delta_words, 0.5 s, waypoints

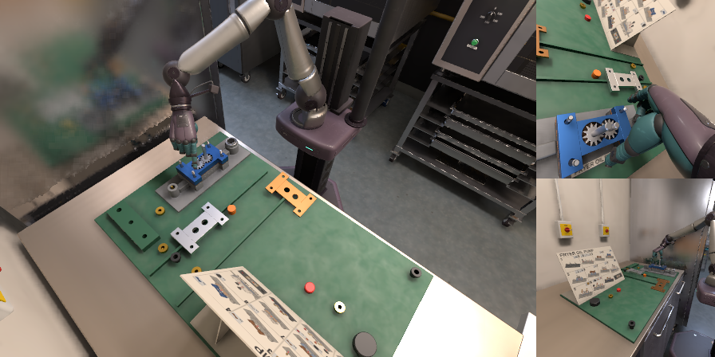R -217 683 620, 3 100 -5, 14 -5 -99, 70, tips 15 -11 123, 16 104 124, 6 44 77, -10 40 66, -21 39 60. Base. Camera 817, 2 79 61, 100 -2 0

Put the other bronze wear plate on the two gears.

R right 16 up 29 near 4 close 20t500515501i499488501m500500498r500500500l500500500 B500500500
